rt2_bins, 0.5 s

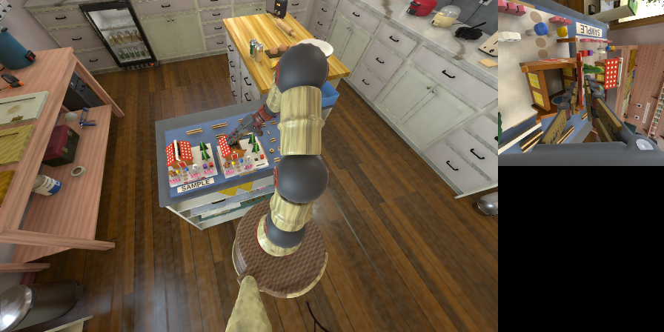R 525 -121 135, 27 75 -60, 21 56 80, 14. Base. Camera 29 146 836, 39 -31 -87, -62 -79 0

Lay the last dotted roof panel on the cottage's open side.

0 127 124 130 128 128 128 229 128 128 128
